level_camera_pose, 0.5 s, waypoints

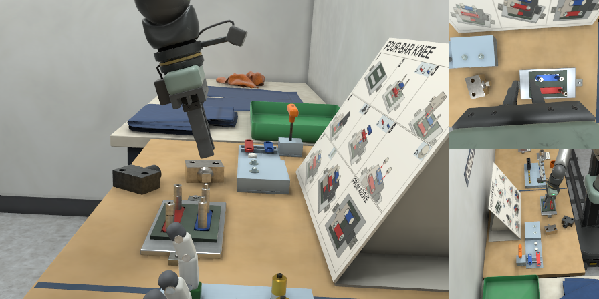R -22 181 714, 29 96 0, 0 0 -100, 24. Camera 282, 1 25 97, 100 -4 0
R495545429529596500500500400024

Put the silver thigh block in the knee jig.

R493556464529596504515500401085
